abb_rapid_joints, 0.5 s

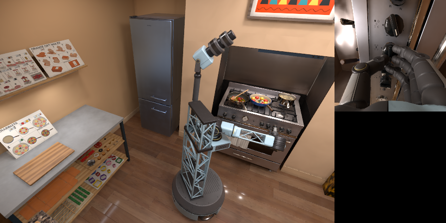R joints 41 90 48 84 88 42 0, 939 99 -21, 69 72 0, 6 -6 -100, 5, tips 0 -15 175, 30 14 179, 0 13 177, -30 -2 173. Torso joints 491. Base. Camera -669 -1003 1288, 23 79 -57, 96 -28 0
MoveAbsJ [40.6,89.9,48.1,84.4,88.3,41.5,0.4], vmax, fine, tool0;
g_MoveTo 4.7;
Set_thumb [0.0,-14.6,174.9];
Set_index [30.3,13.9,179.1];
Set_middle [0.0,13.4,177.0];
Set_ring [-30.3,-2.2,172.7];
Set_torso [490.9];
Set_base [0.0,0.0,0.0];

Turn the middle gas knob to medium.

MoveAbsJ [40.3,90.6,48.3,83.3,86.8,41.8,-19.4], vmax, fine, tool0;
g_MoveTo 0.6;
Set_thumb [0.0,7.2,163.9];
Set_index [30.3,-6.9,170.2];
Set_middle [0.0,1.5,172.1];
Set_ring [-30.3,-2.0,172.8];
Set_base [0.1,0.0,0.0];
